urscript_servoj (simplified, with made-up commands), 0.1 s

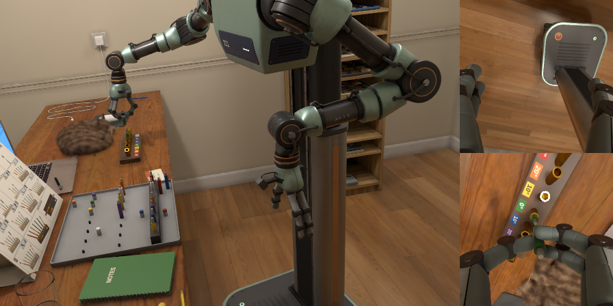R joints -8 68 71 73 -73 -36, 377 -651 893, 5 2 -100, 95 31 6, 0, tips 0 -10 129, 12 7 131, -12 7 130. L joints -57 14 141 8 -83 101, 130 259 841, 0 0 -100, 0 -100 0, 126, tips 0 75 145, 12 -74 147, -12 -74 147. Torso joints 788. Base. Camera 567 1073 1429, -31 -86 -40, -92 38 -9
right: servoj([-0.1355, 1.1886, 1.2475, 1.2827, -1.2759, -0.6347])
right: rq_move(255)
right: set_thumb([0.000, -0.010, 0.129])
right: set_index([0.012, 0.007, 0.131])
right: set_middle([-0.012, 0.007, 0.130])
left: servoj([-0.9950, 0.2431, 2.4551, 0.1346, -1.4478, 1.7590])
left: rq_move(0)
left: set_thumb([0.000, 0.075, 0.145])
left: set_index([0.012, -0.074, 0.147])
left: set_middle([-0.012, -0.074, 0.147])
set_torso([0.788])
set_base([0.000, 0.000, 0.0000])

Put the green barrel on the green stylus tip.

right: servoj([-0.1275, 1.1865, 1.2382, 1.2755, -1.2816, -0.6436])
right: set_thumb([0.000, -0.006, 0.128])
right: set_index([0.012, 0.004, 0.129])
right: set_middle([-0.012, 0.004, 0.128])
left: servoj([-0.9950, 0.2439, 2.4550, 0.1350, -1.4476, 1.7597])
set_base([0.000, 0.000, -0.0001])
